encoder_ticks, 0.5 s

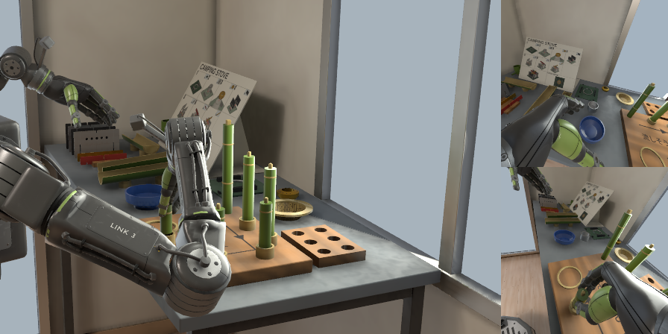R joints 51 45 -34 124 76 -83 38, 405 -105 106, -19 31 -93, 86 51 0, 18, tips 15 29 124, 22 62 126, 4 62 125, -10 40 66, -21 39 59. L joints 39 69 -8 124 81 -72 72, 449 250 216, 17 -68 -71, -97 -25 1, 96, tips 15 12 123, 21 -106 124, 4 -106 125, -13 -107 122, -28 -104 102. Torso joints 250. Base. Camera -388 -1268 582, 63 73 -27, 76 -65 2
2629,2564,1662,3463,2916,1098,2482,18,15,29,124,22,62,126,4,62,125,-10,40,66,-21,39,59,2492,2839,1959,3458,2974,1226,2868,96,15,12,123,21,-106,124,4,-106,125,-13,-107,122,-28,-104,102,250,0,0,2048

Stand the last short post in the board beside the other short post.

2608,2568,1657,3468,2900,1115,2475,3,16,38,122,21,56,124,4,61,125,-10,40,66,-22,39,59,2492,2839,1959,3458,2974,1226,2868,96,15,12,123,21,-106,124,4,-106,125,-13,-107,122,-28,-104,102,250,0,0,2048
